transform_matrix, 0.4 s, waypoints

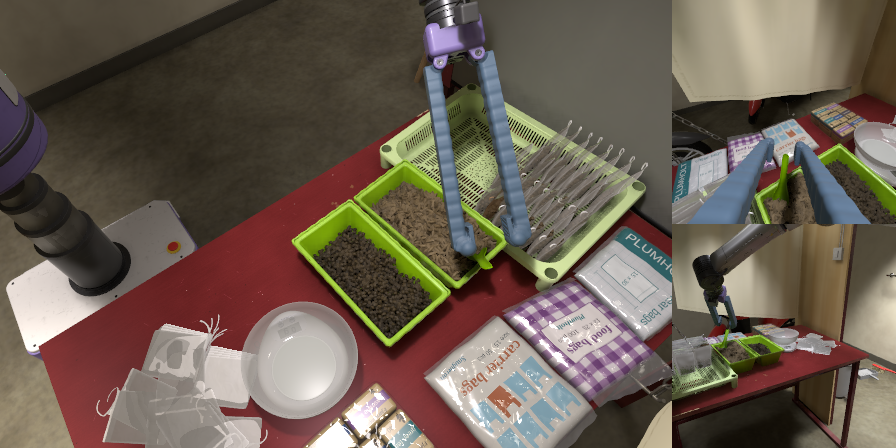R 638 -886 181, -31 -70 -64, -85 51 -15, 46. Camera 273 -1073 774, 28 48 -83, 80 -59 -7
matrix: -0.435 -0.847 -0.305 0.638 -0.498 0.509 -0.702 -0.886 0.750 -0.154 -0.643 0.181; gripper: 0.046

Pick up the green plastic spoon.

matrix: -0.439 -0.840 -0.318 0.635 -0.496 0.522 -0.694 -0.894 0.749 -0.147 -0.646 0.125
